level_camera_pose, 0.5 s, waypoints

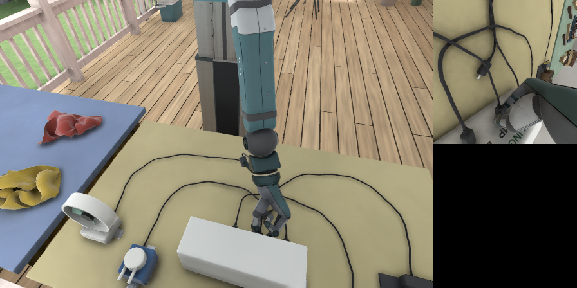R 78 591 256, -49 61 -63, 86 44 -24, 2, tips 17 36 124, 16 62 126, 7 45 63. Camera 646, -3 72 70, 100 5 0
R520648314451561437586544476002t500500500i500500500m500500500

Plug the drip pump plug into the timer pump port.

R522644317452561436587544477014t499492500i500507499m500499507
